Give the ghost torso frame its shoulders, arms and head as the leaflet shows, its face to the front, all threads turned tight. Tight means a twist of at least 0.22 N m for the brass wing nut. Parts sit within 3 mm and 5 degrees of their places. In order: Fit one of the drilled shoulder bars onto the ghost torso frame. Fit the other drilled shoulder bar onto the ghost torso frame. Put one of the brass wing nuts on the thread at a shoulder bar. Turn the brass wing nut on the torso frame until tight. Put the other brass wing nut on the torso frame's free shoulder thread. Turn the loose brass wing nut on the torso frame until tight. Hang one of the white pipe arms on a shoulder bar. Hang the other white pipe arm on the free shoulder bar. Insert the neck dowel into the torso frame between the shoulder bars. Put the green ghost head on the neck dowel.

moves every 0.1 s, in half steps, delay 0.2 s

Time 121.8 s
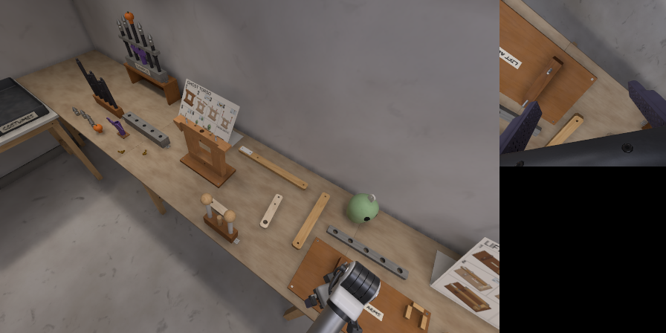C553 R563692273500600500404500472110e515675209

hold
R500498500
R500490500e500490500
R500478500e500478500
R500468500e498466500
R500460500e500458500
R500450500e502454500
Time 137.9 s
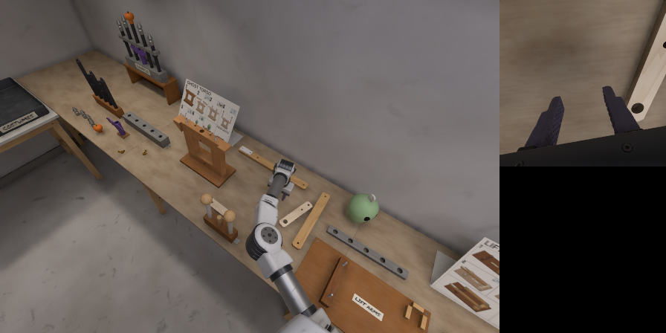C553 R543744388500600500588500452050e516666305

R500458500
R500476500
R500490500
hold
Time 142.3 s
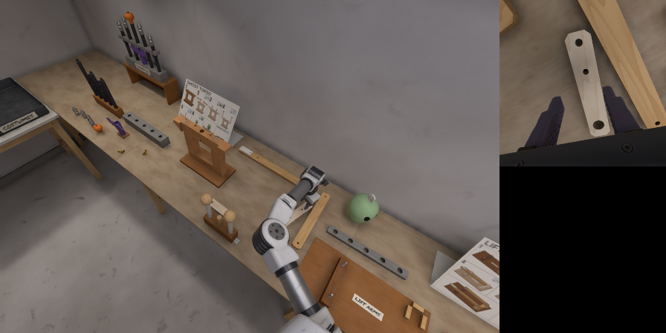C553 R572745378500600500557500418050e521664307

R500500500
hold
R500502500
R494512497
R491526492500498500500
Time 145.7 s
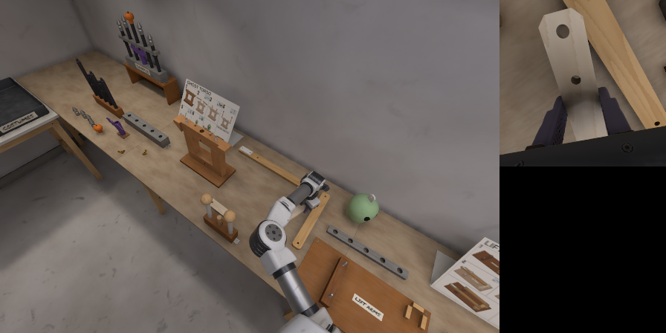C553 R576742375500600500548500412039e522660307

R584392506500546500500
R584392506500546500500
R584394506500546500500
R584394506500546500500
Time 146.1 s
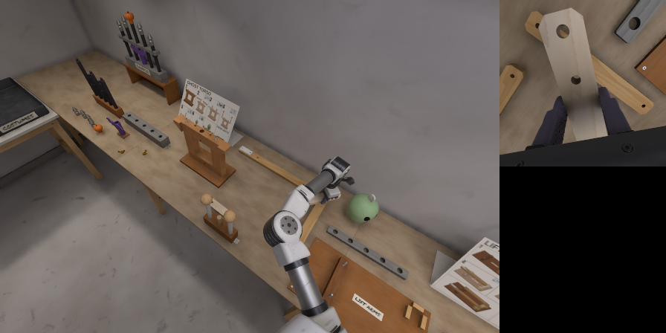C553 R593719376500600500518500402039e533651311

R584394506500546500500
R582396505500544500500
R574404506500540500500
R564418504500536500500
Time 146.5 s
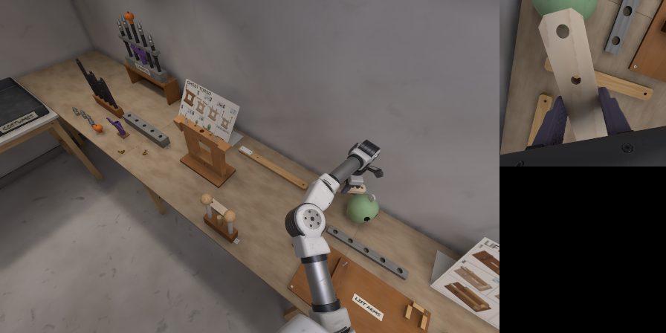C553 R610698377500600500485500401039e550644313

R546442504500526500500
R530462504500516500500
R512482502
hold
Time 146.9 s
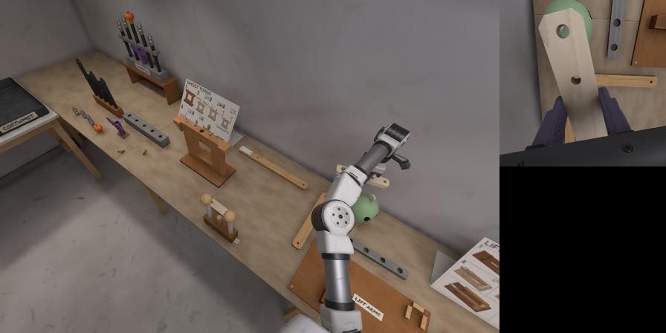C553 R622682378500600499463499407039e564640312

hold
hold
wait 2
B500502500
B499504500
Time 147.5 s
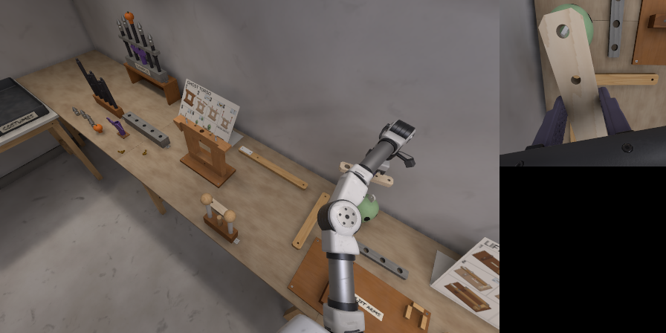C553 R623681378500600499462499408039e564640312

R500500500 B499507500
B499509500
B499511500
B498513500
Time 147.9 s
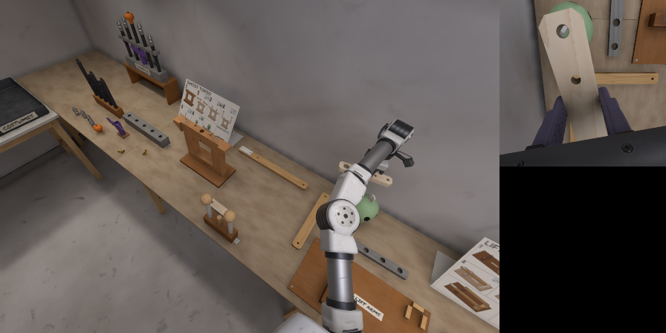C553 R621681379500600499462499407039e562640313

B498516500
B497518499
B497520499
B497522499
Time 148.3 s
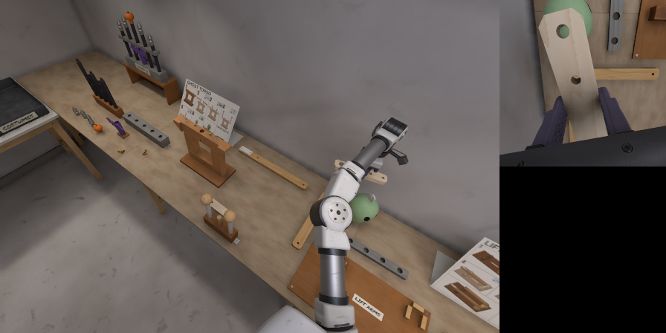C553 R616681382500600499462499408039e557640316

B497525500
B496527500
B496528500
B496530499
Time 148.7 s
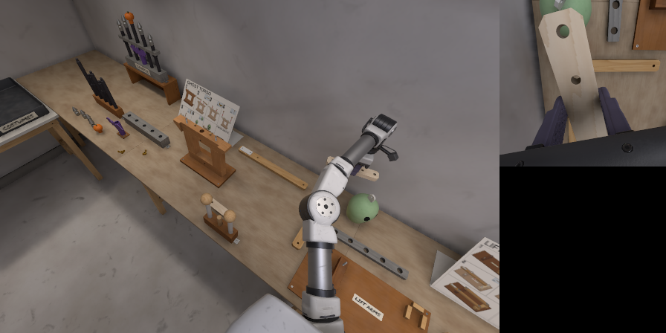C553 R607681387500600499462499408039e548640321

B496532499
B495534499
B495535500
B495537500
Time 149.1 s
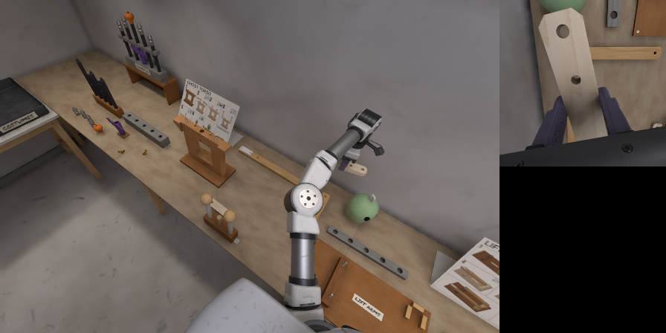C553 R596681393500600499462499408039e537640328

B495538499
B495540499
B494541499
B494542499
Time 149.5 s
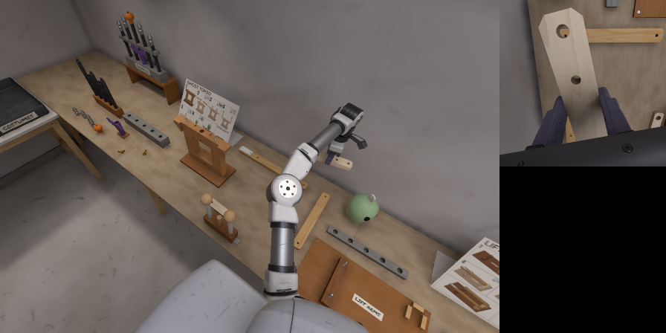C553 R583681401500600499461499408039e524640335

B494543499
B494545499
B494546500
B493547499
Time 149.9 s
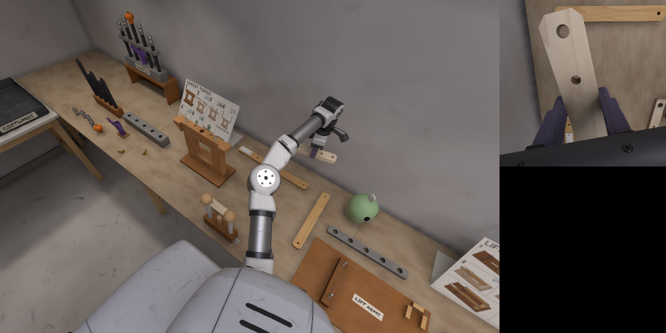C553 R570681408500600499461499408039e509640344

B493547499
B493548499
B494548499
B494549499
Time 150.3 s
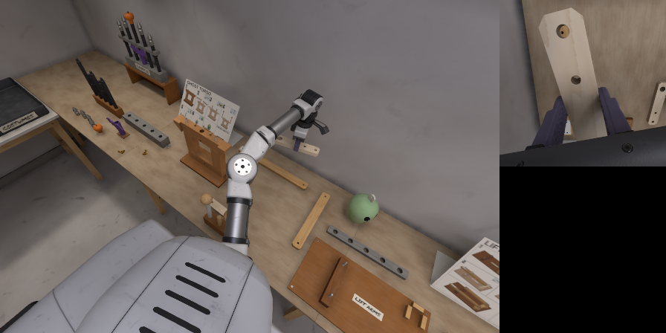C553 R551681419500600499461499408039e492640353

B493549499
B493549500
B493549499
B493550499
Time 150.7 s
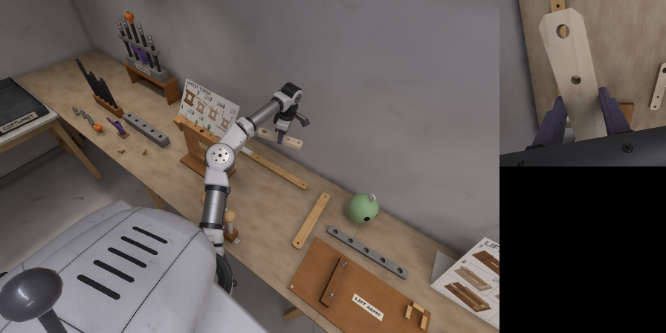C553 R534681428500600499461499408039e475640363

B493550499
B493549499
B494548499
B494548499
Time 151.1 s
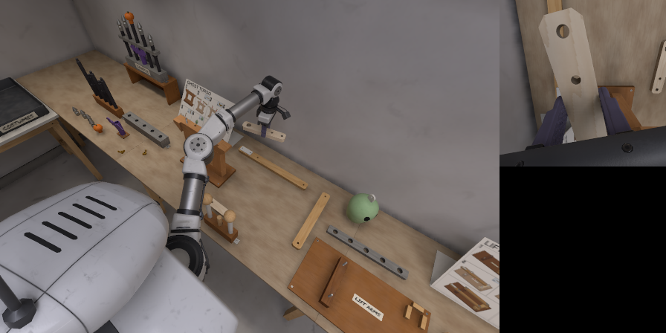C553 R517681439500600499461499408039e457640373

B494548499
B493547499
B493546499
B493546500
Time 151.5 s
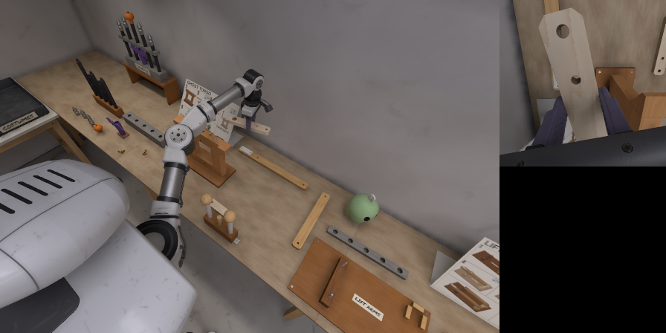C553 R500681448500600499460499408039e441640383

B494545499
B494544499
B495542499
B495541500
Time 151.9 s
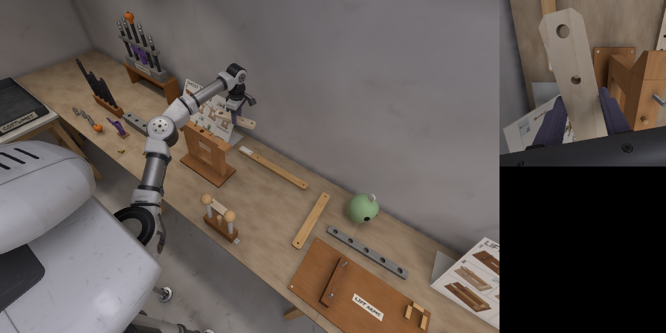C553 R487681456500600499460499408039e425640393

B495539500
B494538499
B495537499
B495535499
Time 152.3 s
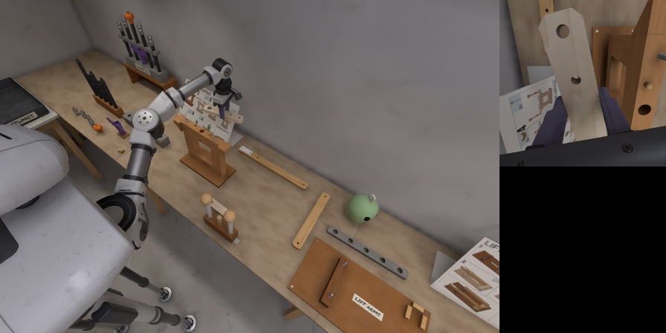C553 R472681465500600499460499408039e411640401

B495533500
B495531499
B496530499
B497528499
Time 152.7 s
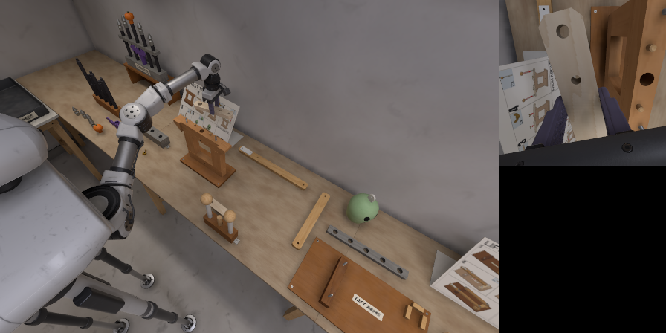C553 R459681472500600499460499408039e399640408

B497526500
B497524500
B497522500
B497520500
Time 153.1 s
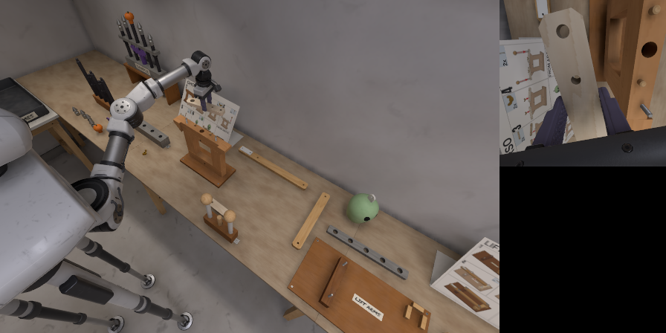C553 R451681477500600499460499408039e390640413

B497517500
B498515499
B498513499
B498511500
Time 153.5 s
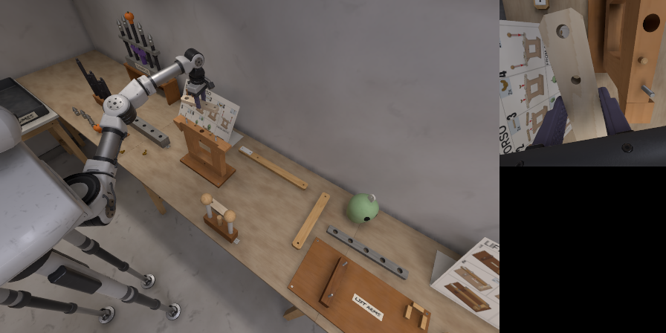C553 R444681482500600499460499409039e384640417

B499509500
B499506500
B500504500
hold
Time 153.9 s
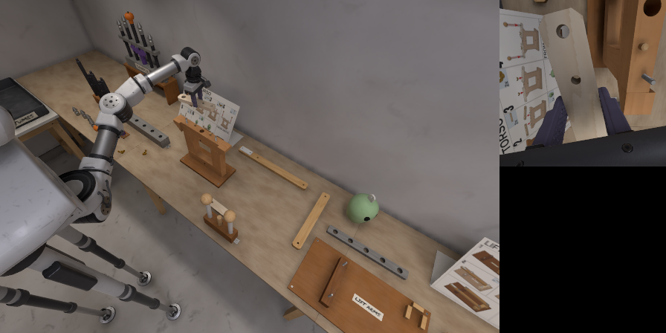C553 R441681483500600499459499409039e380640419

hold
hold
hold
hold
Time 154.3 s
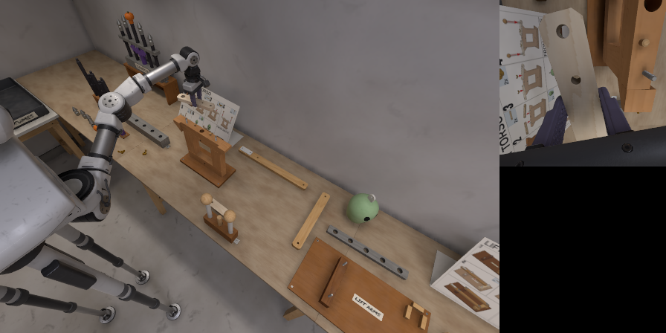C553 R440681484500600499460499409039e380640419

hold
R504500480
R507500461
R507498452502500500500
R505500460
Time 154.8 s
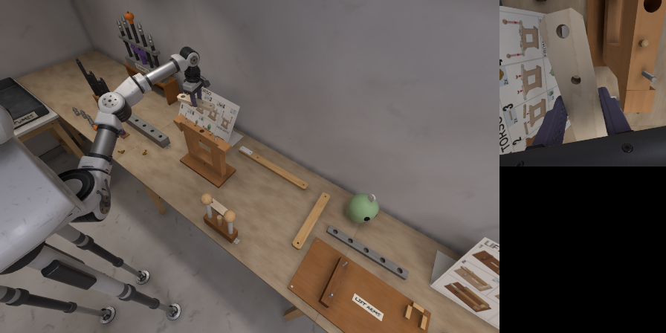C553 R441681481500600499460499409039e377639419

R504500476
hold
hold
hold
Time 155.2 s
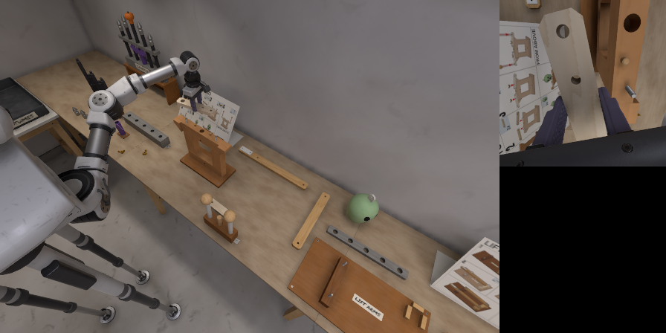C553 R442681475500600500460500408039e373638419

R485500493500498500500
R468502484
R451500477
R444502473500498500500
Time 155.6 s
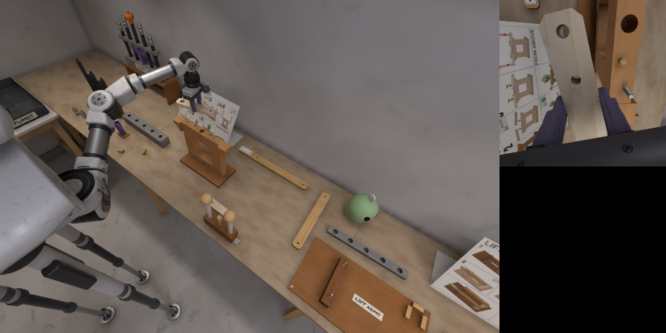C553 R438682473500600500461500408039e369637418

R440502471
R443504469
R450506474498498500500
R459512480
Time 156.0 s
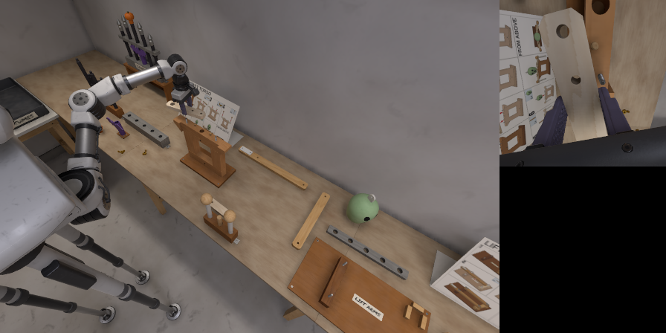C553 R427682467500600500461500408039e355636415

R476522487
R491532494
R498536500
R500536502
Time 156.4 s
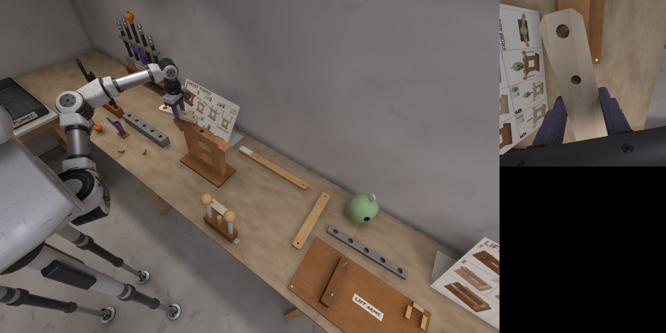C553 R422687464500600499462500407039e348637414

R500530500
R500524500
R500514500
hold
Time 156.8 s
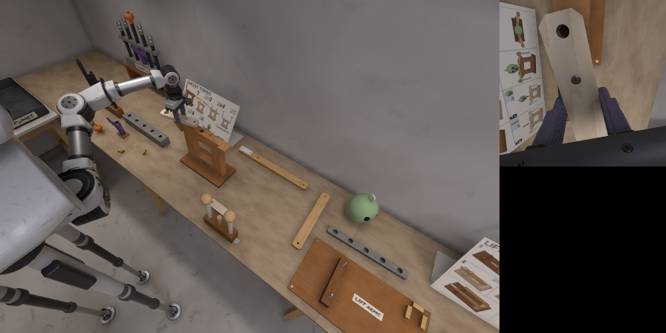C553 R422693464500600499462500407039e347640415

hold
R500500500500500500515
hold
hold
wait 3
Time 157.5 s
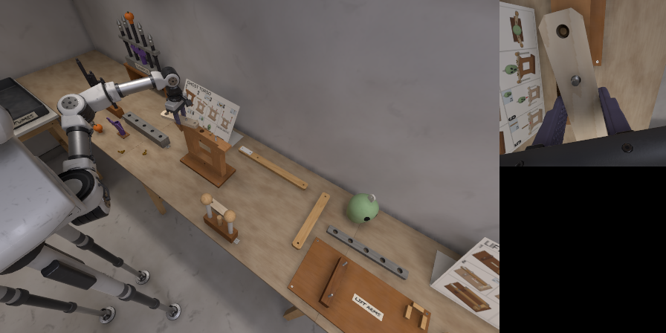C553 R422693465500600499462500407054e347640415

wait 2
R500484500
R500466500500500500496
R500444500
R500434498
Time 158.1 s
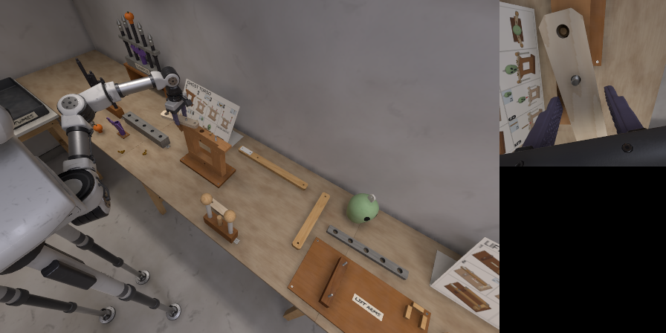C553 R422690465500600499462500407054e347639414

R502442498
R500462500
R500482500
hold
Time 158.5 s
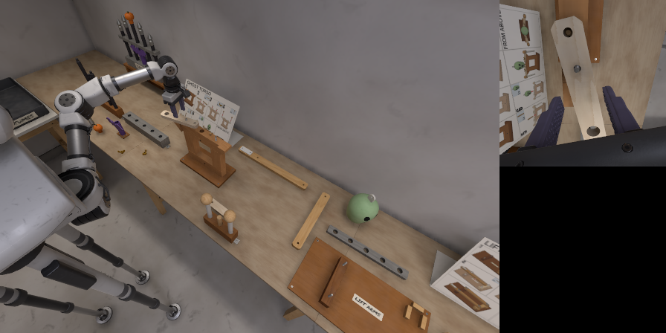C553 R422680464500600500462500407050e349634413

R500500500
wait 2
B494505501
B484514504
B473525507
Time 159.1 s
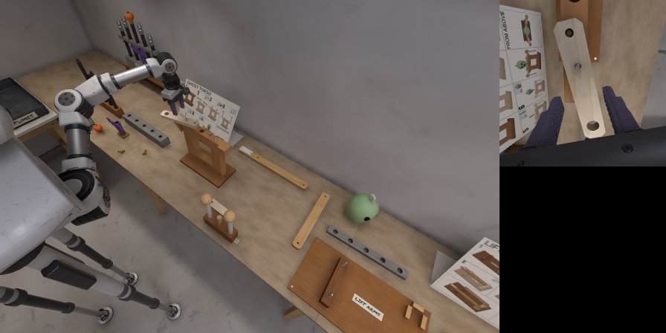C553 R422679464500600499462499407050e349634413

B466532509
B463534509
B465532508
B471526506
